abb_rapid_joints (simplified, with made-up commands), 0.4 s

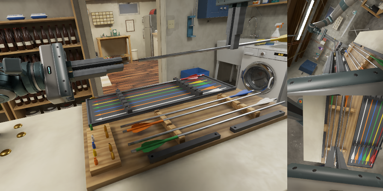R joints 131 63 -108 108 -67 102 -33, 503 -399 284, 0 0 -100, 98 -22 0, 8. L joints 118 25 -144 96 53 63 172, 583 -31 278, -21 -98 0, -60 14 -79, 7. Torso joints 711. Base. Camera 202 128 373, 78 -47 -42, -54 -84 -7
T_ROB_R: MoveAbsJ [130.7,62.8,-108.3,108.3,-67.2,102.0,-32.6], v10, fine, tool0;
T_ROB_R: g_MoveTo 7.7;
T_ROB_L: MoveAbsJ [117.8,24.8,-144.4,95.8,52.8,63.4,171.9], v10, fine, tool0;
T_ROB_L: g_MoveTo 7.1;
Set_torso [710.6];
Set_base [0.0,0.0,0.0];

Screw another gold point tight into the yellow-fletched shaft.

T_ROB_R: g_MoveTo 0.0;
T_ROB_L: MoveAbsJ [117.7,24.4,-144.1,96.0,53.2,62.9,171.7], v10, fine, tool0;
T_ROB_L: g_MoveTo 0.5;
Set_base [0.2,-0.1,0.0];
